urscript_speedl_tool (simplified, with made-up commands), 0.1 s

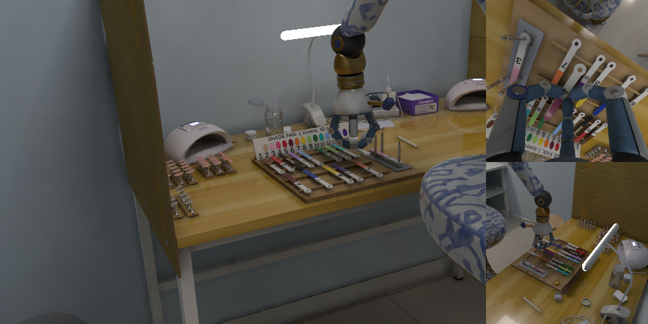R 230 408 1201, 5 100 1, -94 6 -35, 12, tips 0 -15 134, 10 8 132, -11 8 132. Base. Camera 477, -2 33 94, 100 8 0

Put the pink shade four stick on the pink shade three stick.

speedl(in_tool([-0.032, -0.208, -0.019, 0.03, 0.01, 0.01]), a=5)
rq_move(255)
set_thumb([0.000, 0.000, 0.000])
set_index([0.000, 0.000, 0.000])
set_middle([0.000, 0.000, 0.000])
set_base([0.000, 0.000, 0.00])
